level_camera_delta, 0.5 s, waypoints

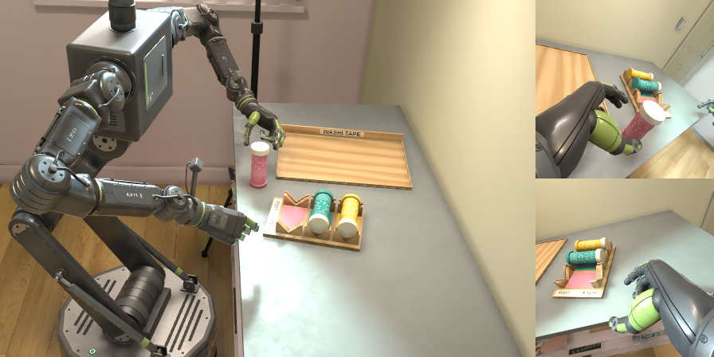R -14 986 1259, 27 70 66, 92 0 -38, 43, tips 15 7 124, 15 86 125, 6 43 74, -10 40 66, -21 39 60. L 35 976 1627, -11 47 -88, -99 6 15, 68, tips 16 -5 125, 23 -88 126, 6 -88 126, -10 -40 66, -22 -39 60. Base. Camera 1081, 3 56 83, 100 -5 0

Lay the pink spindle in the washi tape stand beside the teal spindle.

R500500500500500500499t500500500i500500500m500500500l500500500 L499523482479493507501t500500500i500500500m500500500r500500499l500500500 B500500500
